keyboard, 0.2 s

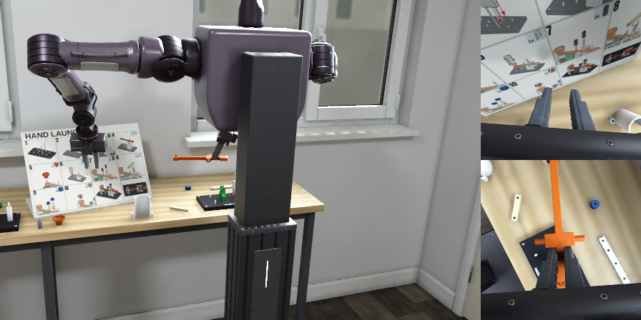R -66 525 1719, -35 93 9, 3 -9 100, 9. L -485 538 1588, -4 93 37, 99 0 11, 23. Base. Camera 709, 1 30 95, 100 -5 0

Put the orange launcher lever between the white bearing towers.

R> a1 s1 x9 L> a1 f1 s1 B 1 -26 0.3
